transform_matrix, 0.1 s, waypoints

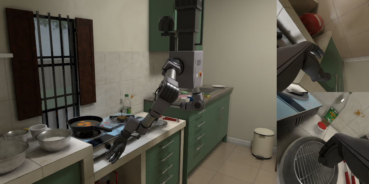R 364 -293 817, 0 0 -100, 98 -18 0, 8, tips 15 33 124, 21 56 126, 5 57 125, -11 51 122, -29 51 110. L 230 635 881, 16 91 -39, -36 42 83, 63, tips 15 -8 124, 24 -85 125, 5 -86 125, -14 -86 122, -36 -86 110. Base. Camera -427 1557 1469, 46 -87 -19, -88 -47 -1
right matrix: 0.177 0.984 -0.001 0.364 0.984 -0.177 0.000 -0.293 0.000 -0.001 -1.000 0.817; gripper: 0.008; thumb: 0.015 0.033 0.124; index: 0.021 0.056 0.126; middle: 0.005 0.057 0.125; ring: -0.011 0.051 0.122; little: -0.029 0.051 0.110
left matrix: -0.917 -0.363 0.162 0.230 -0.008 0.424 0.906 0.635 -0.398 0.829 -0.392 0.881; gripper: 0.063; thumb: 0.015 -0.008 0.124; index: 0.024 -0.085 0.125; middle: 0.005 -0.086 0.125; ring: -0.014 -0.086 0.122; little: -0.036 -0.086 0.110
base: 0.000 0.000 0.000

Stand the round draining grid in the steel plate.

right matrix: 0.177 0.984 -0.002 0.364 0.984 -0.176 0.003 -0.294 0.003 -0.002 -1.000 0.809; gripper: 0.000; thumb: 0.017 0.045 0.120; index: 0.020 0.048 0.123; middle: 0.005 0.053 0.124; ring: -0.012 0.051 0.122
left matrix: -0.918 -0.363 0.162 0.229 -0.008 0.424 0.906 0.635 -0.397 0.830 -0.392 0.881; thumb: 0.015 -0.009 0.124; index: 0.024 -0.086 0.125; middle: 0.005 -0.085 0.125
base: 0.000 0.000 -0.001
